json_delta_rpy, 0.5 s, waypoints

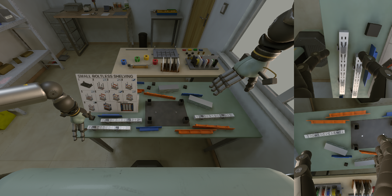R 432 -371 1122, -1 0 -100, 0 100 0, 126, tips 0 -75 145, 23 74 147, 0 74 147, -23 74 147. L 401 386 827, -1 -1 -100, 100 -7 -1, 58, tips 0 41 145, 23 -102 130, 0 -35 147, -23 -102 130. Base. Head 0 52. Camera 129 1 1442, 62 0 -79, 0 -100 0

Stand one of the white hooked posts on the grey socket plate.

{"right": {"position": {"x": 0.4, "y": -0.4, "z": -0.5}}, "left": {"position": {"x": -4.3, "y": 12.6, "z": -25.3}, "rotation": {"roll": 0.2, "pitch": 0.1, "yaw": 3.3}, "grip": 0.45, "thumb": {"thumb_x": 0.0, "thumb_y": -2.3, "thumb_z": 0.0}, "index": {"index_x": 0.0, "index_y": -1.0, "index_z": -0.1}, "middle": {"middle_x": 0.0, "middle_y": -0.8, "middle_z": 0.2}, "ring": {"ring_x": 0.0, "ring_y": -1.0, "ring_z": -0.1}}, "base": {"forward": -0.1, "left": 0.0, "turn_left": 0.0}}
